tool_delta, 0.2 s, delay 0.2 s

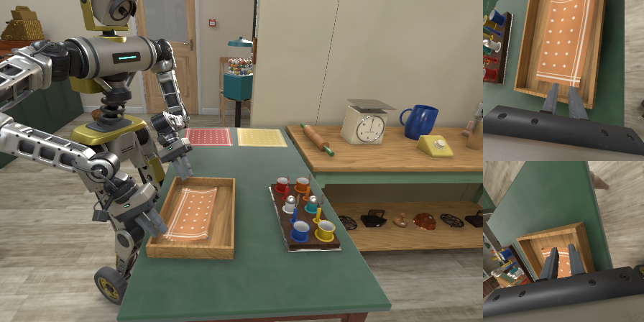R -193 482 519, 54 84 -5, -84 54 8, 20. L -173 484 801, 46 77 -43, -84 54 7, 20. Base. Camera 543, 2 46 89, 100 -4 0

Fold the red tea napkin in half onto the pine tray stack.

R505488465500500500500 L510489465500500500500 B500500500
